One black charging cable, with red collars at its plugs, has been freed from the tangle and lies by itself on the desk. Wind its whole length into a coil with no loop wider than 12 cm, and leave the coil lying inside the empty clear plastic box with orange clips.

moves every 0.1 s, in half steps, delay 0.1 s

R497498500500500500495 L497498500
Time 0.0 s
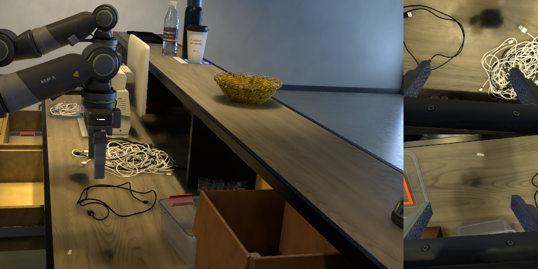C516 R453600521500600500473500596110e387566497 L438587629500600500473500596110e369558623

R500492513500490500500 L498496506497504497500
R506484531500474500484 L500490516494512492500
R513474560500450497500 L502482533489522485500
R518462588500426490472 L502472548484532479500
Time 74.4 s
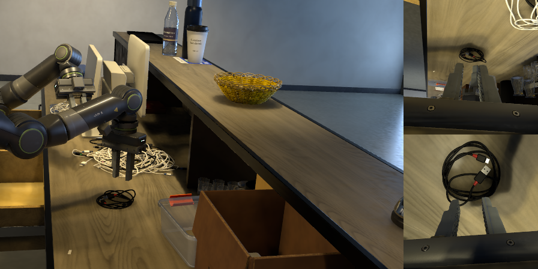C516 R458637605501600500420500560030e404597557 L420611649533577445586500551020e343612680

R506494502500608500503
R506494502501610498500
R506496502501606498504
R506496502502590501500
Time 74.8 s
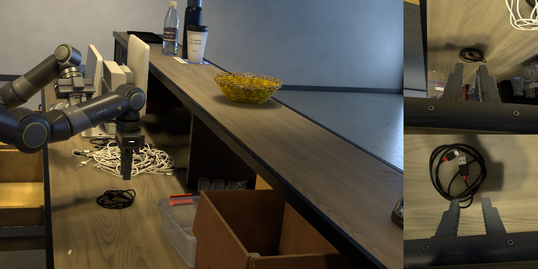C516 R460636606501600500491500600030e406593558 L420611649533577445586500551020e343612680

R503496500502568501500
R500496500501538498500
hold
R495498496500502500500
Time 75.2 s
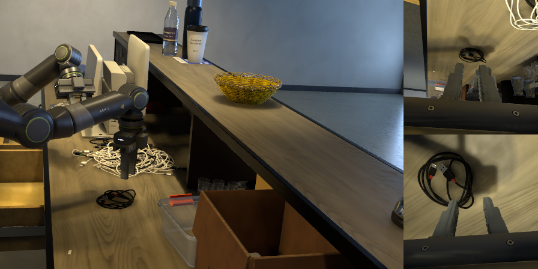C516 R461636607500600500533499594034e406591558 L420611649533577445586500551020e343612680

hold
hold
hold
R502506494500522500500
R506516489500548500500
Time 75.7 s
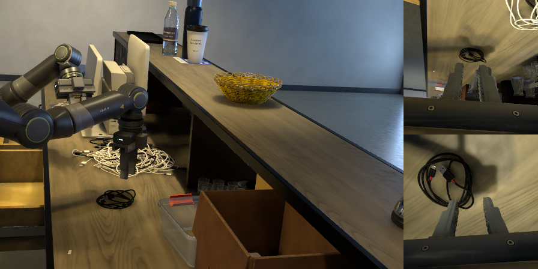C516 R461636607500600500540500592034e407591558 L420611649533577445586500551020e343612680

R510524485500566500500
R511532483501572498500
R506538487501552498500
R501540493500524500500
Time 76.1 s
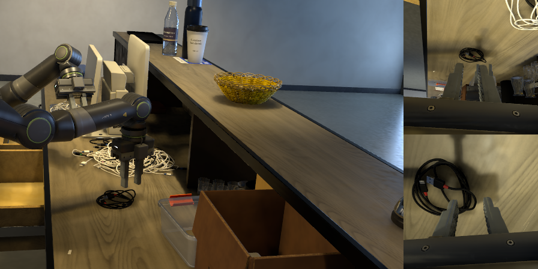C516 R464644605500600500577500564034e408592557 L420611649533577445586500551020e343612680

R498536496500508500500
R495530496
R495522496
R495512496
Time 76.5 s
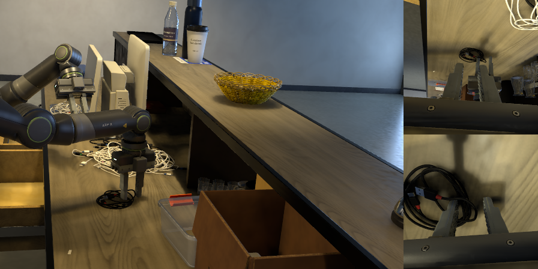C516 R464651605500600500579500561034e408590557 L420611649533577445586500551020e343612680

hold
hold
hold
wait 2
R494498492
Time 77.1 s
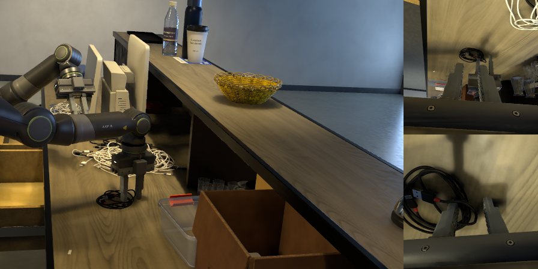C516 R464652605500600500579500561034e408590557 L420611649533577445586500551020e343612680

hold
R494496495
hold
hold
R495498496500500500497
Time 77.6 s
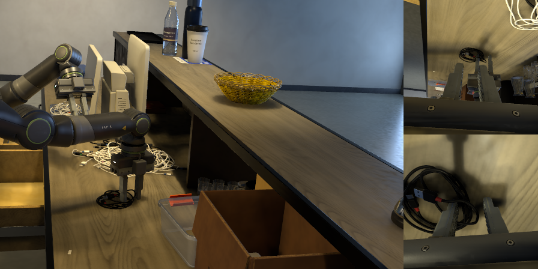C516 R464652604500600500579500561034e408592557 L420611649533577445586500551020e343612680

hold
hold
hold
R497498495500500500497
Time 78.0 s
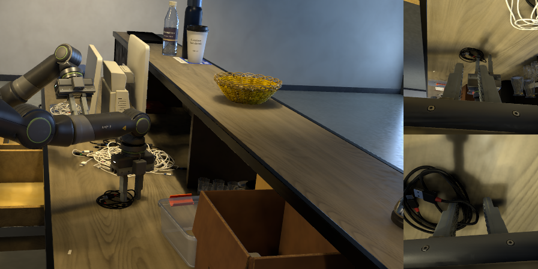C516 R464652604500600500579500561031e408591557 L420611649533577445586500551020e343612680

R497496495501500498497
hold
R494498495500500500497
hold
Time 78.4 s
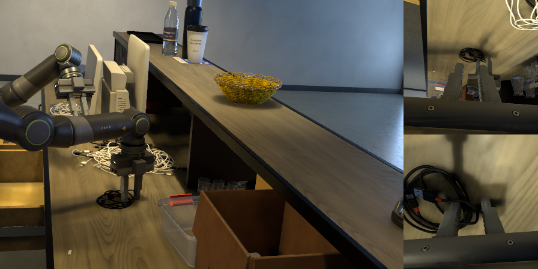C516 R464652604500600500579500561025e407592556 L420611649533577445586500551020e343612680

R495498496500500500497
hold
R495496496500500500497
hold
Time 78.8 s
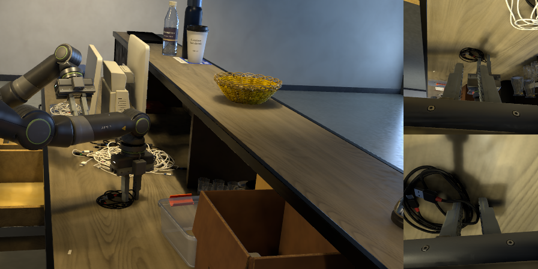C516 R464652604500600500579500561019e407592557 L420611649533577445586500551020e343612680

R495498496500500500497
hold
R497496495501500498497
hold
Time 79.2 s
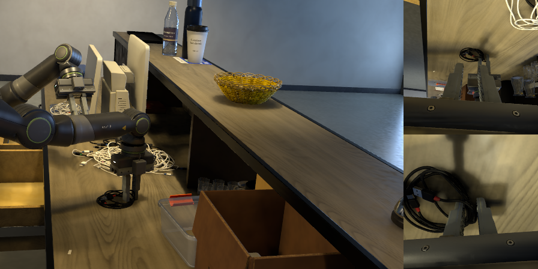C516 R464652604501600500579499561013e407592557 L420611649533577445586500551020e343612680

R495498496500500500497
hold
R495498496502500501497
hold
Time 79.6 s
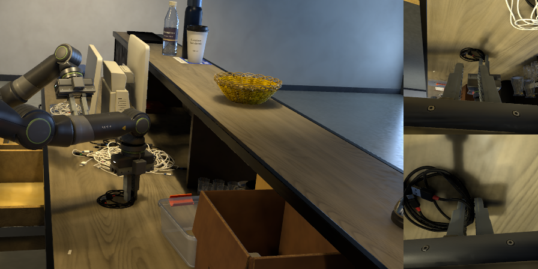C516 R464652605500600500579500561006e408591557 L420611649533577445586500551020e343612680

R497498495500500500497
hold
hold
hold
hold
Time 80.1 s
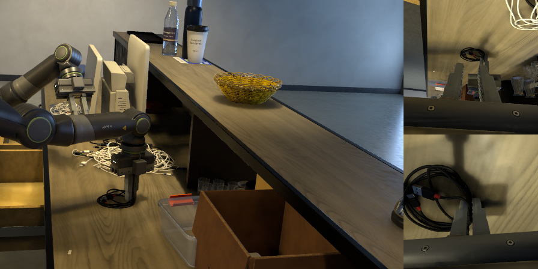C516 R464652605500600500579500561004e408591557 L420611649533577445586500551020e343612680

R494490495500500500507
R494480495
R497464495501498498500
R498448493501494498500
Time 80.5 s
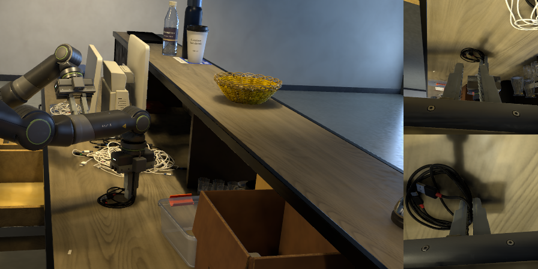C516 R464648604500600500579499562005e407593556 L420611649533577445586500551020e343612680

R496438492500490500500
R496436492499488502500
R496448492500488500500
R498464493500492500500
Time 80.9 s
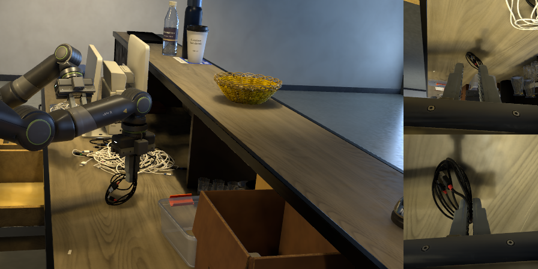C516 R464636603500600500574499567005e408592556 L420611649533577445586500551020e343612680

R499480494
R498492496
hold
hold
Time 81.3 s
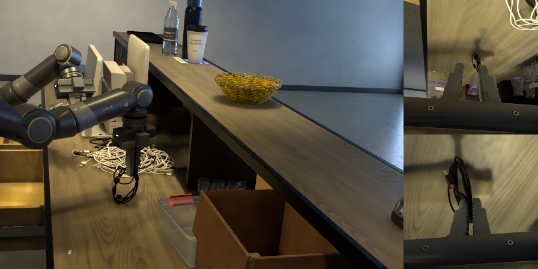C516 R464633603500600500573500569005e409591556 L420611649533577445586500551020e343612680

hold
hold
hold
R498500499
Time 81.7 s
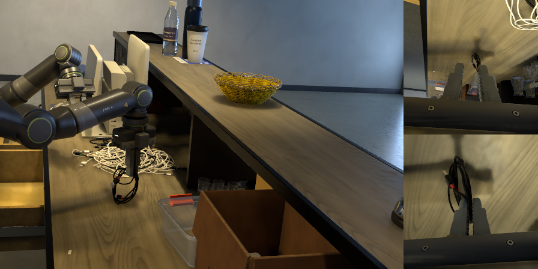C516 R464633603500600500573500569005e409591556 L420611649533577445586500551020e343612680

hold
hold
hold
hold
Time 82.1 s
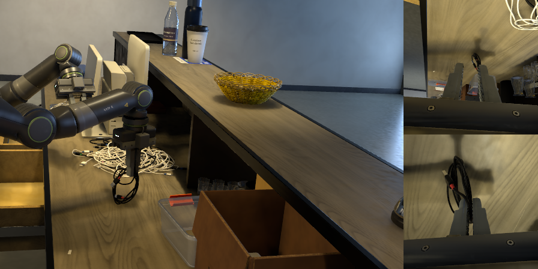C516 R464633603500600500573500569005e409591556 L420611649533577445586500551020e343612680

hold
R504488493501494496500
R509474489502488494500
R518456484502480494500
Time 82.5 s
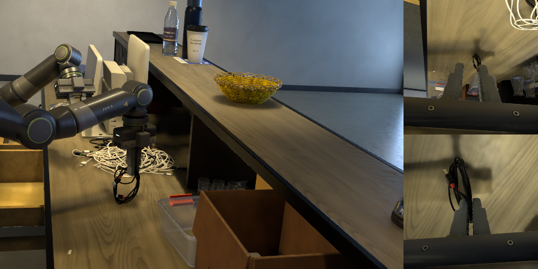C516 R466631602503600501569498572005e409591555 L420611649533577445586500551020e343612680

R529440480502472491500
R537432474500466490500
R541430469499460492500
R546436460498454493500
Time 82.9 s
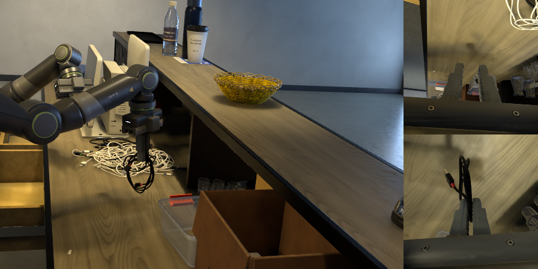C516 R474617598509600503548493587005e414585552 L420611649533577445586500551020e343612680

R551444451496450492500
R554452444496448489500
R555458439496446489500
R552468434495448491500
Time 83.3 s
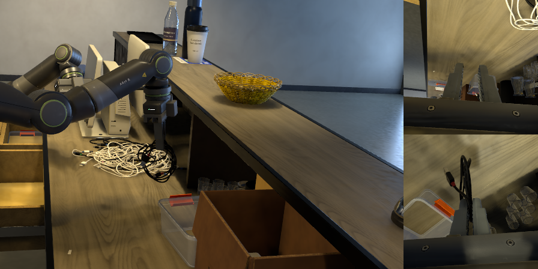C516 R486606586515599504510494599005e421578545 L420611649533577445586500551020e343612680

R547478427495452491500
R544486422495456491500
R542494418495460491500
R540498417494462492500
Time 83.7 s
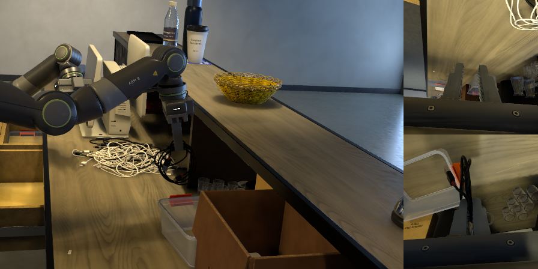C516 R497603570520598506475499597005e426577534 L420611649533577445586500551020e342612680

R540500417493464496500
R538500420494472498500
R534502424495478496500
R530508432498486496500
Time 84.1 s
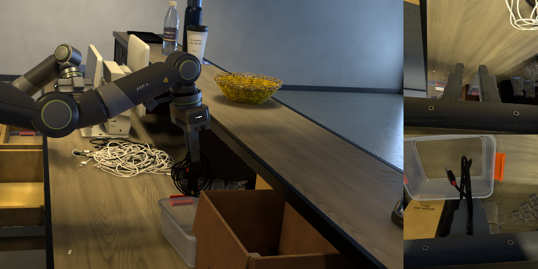C516 R506604552521598506454504589005e430574524 L420611649533577445586500551020e342612680

R524514442500494497500
R517522457498498499500
R509526471498498499500
R504522483
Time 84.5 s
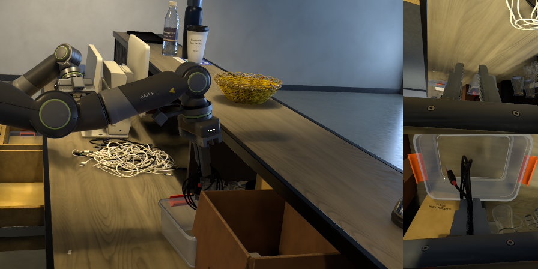C516 R511608543522597506451506587005e431574519 L420611649533577445586500551020e342612680

R499516492501500498500
R495506496
hold
hold
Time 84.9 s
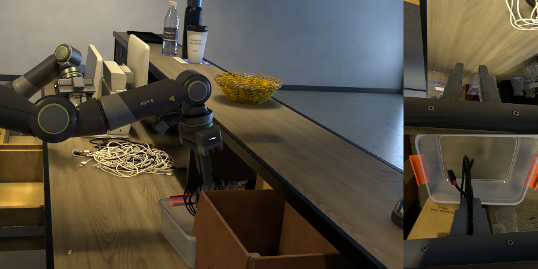C516 R512611542523597507451505587005e431575518 L420611649533577445586500551020e342612680

hold
hold
hold
R494498501
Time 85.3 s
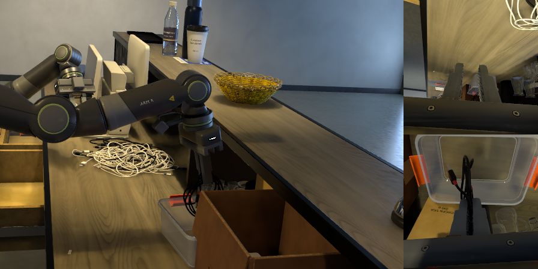C516 R512611542522597507451505587005e431575518 L420611649533577445586500551020e342612680

hold
hold
hold
hold
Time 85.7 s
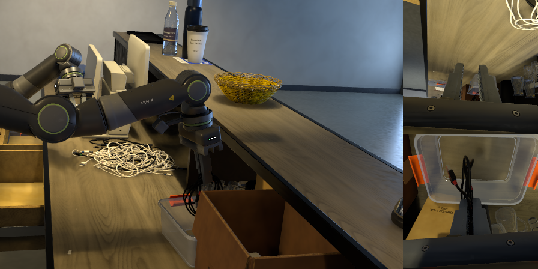C516 R512611542523597507451505587005e431575518 L420611649533577445586500551020e342612680

hold
R498508493
R500520487
R504536483501502498500
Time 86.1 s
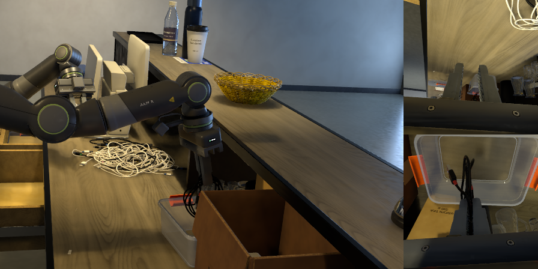C516 R512613541522597506451505587005e430576518 L420611649533577445586500551020e342612680

R507548479501504498500
R507554479502504501500
R504552483502504501500
R499546492501504498500
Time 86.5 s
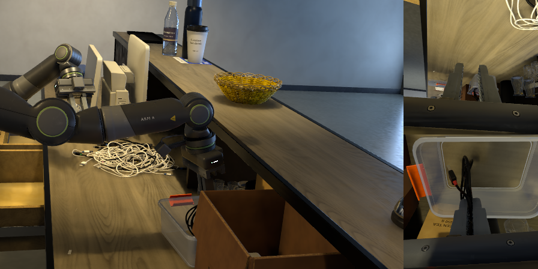C516 R515625537522597507454504589005e431576517 L420611649533577445586500551020e342612680

R493540502
R487532515500502500500
R481526526500502500500
R477522531
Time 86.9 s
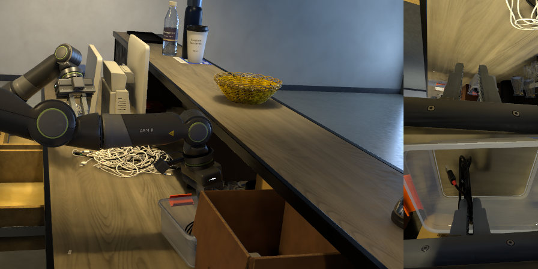C516 R514633541523597507456504589005e429579520 L420611649533577445586500551020e342612680

R477522531
R479522529
R480526527
R481528526
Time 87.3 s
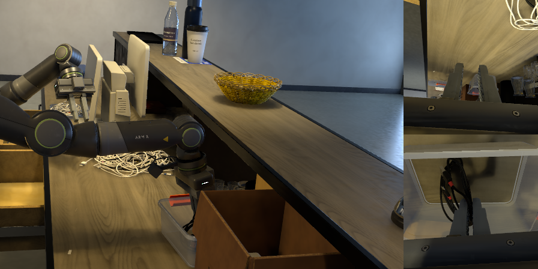C516 R510639548523597506456504590005e427584523 L420611649533577445586500551020e342612680

R482526522
R485528518
R487528513
R490524510
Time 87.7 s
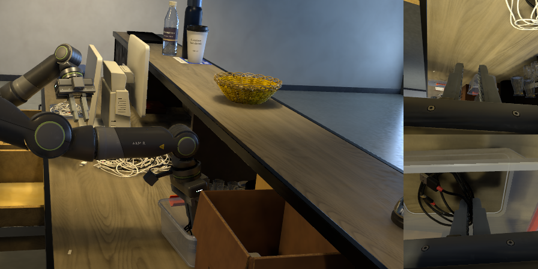C516 R508646553523597506456504590005e426585526 L420611649533577445586500551020e342612680

R489522507
R490514502
R491508498
R491502495
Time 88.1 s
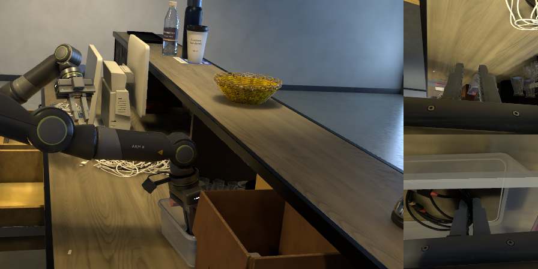C516 R508650554523597506456505590005e426583529 L420611649533577445586500551020e342612680

hold
L500498497
hold
R493498496
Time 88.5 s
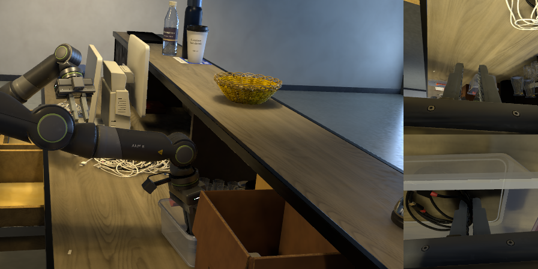C516 R508650554523597506456505589005e426582529 L420611649533577445586500551020e343612680

hold
hold
hold
hold
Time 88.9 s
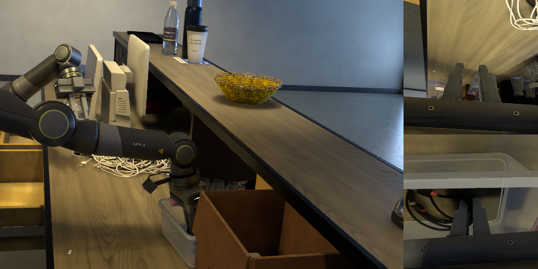C516 R508650554523597506456505590005e427581529 L420611649533577445586500551020e343612680

R491496495
hold
hold
hold
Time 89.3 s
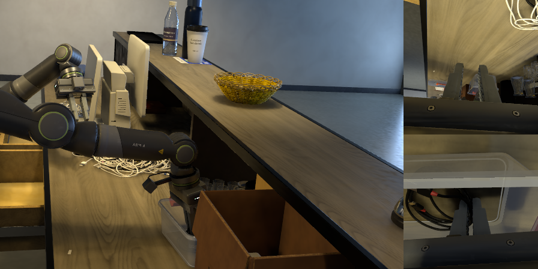C516 R508650554523597506456504590005e426581529 L420611649533577445586500551020e343612680

R491498495500500500517
hold
hold
hold
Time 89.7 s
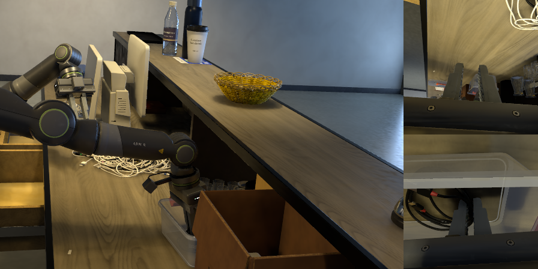C516 R508650554522597506456505590021e427580529 L420611649533577445586500551020e342612680

hold
R491496495
hold
R491488495
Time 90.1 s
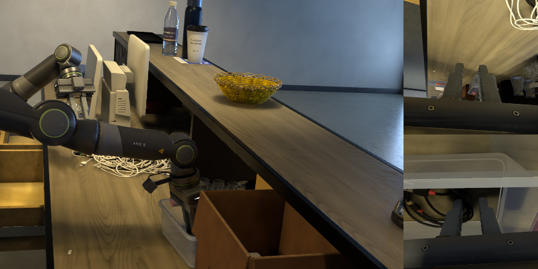C516 R508650554522597506456504590022e427580529 L420611649533577445586500551020e343612680

R491476495
R489454494
R491432495501500498503
R491416495
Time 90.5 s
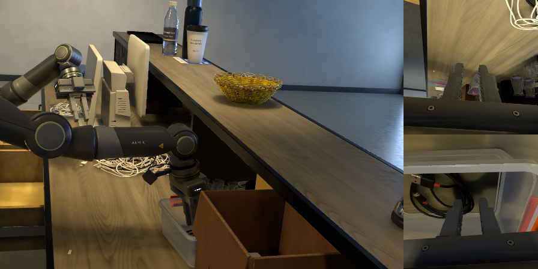C516 R507641554523597506456504590022e425588526 L420611649533577445586500551020e343612680

R490404497500500500510
R478408492
R460416485500500500522
R442428476
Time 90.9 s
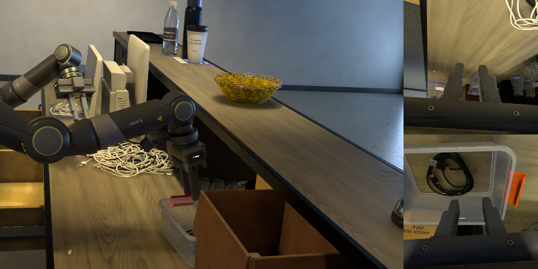C516 R503621553523597506456505589044e425590522 L420611649533577445586500551020e342612680

R434438474502500501506
R444454480
R463470485
R481486492
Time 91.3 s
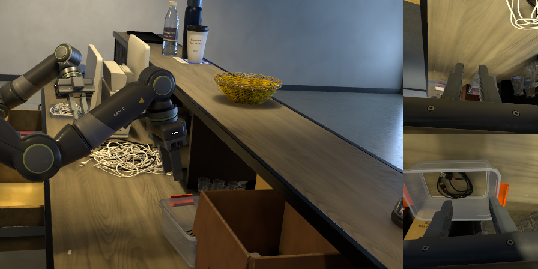C516 R491610548523597507456504589050e423596518 L420611649533577445586500551020e343612680

hold
R498498499
hold
R497498497
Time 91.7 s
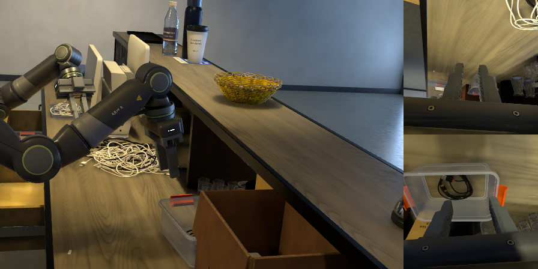C516 R491610548523597507455504589050e423596518 L420611649533577445586500551020e343612680

hold
hold
hold
hold
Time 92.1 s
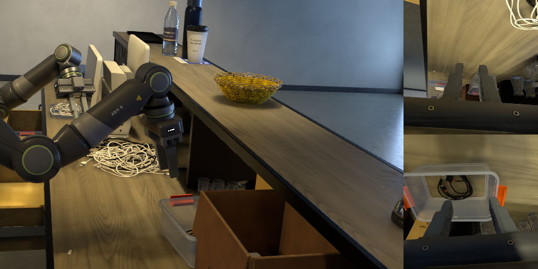C516 R491610548523597507455504589050e423596518 L420611649533577445586500551020e343612680

hold
hold
hold
hold
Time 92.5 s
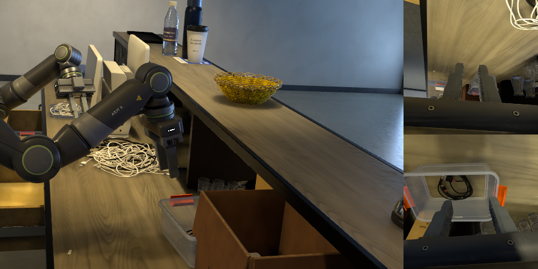C516 R491610548523597507455504589050e423596518 L420611649533577445586500551020e343612680

done
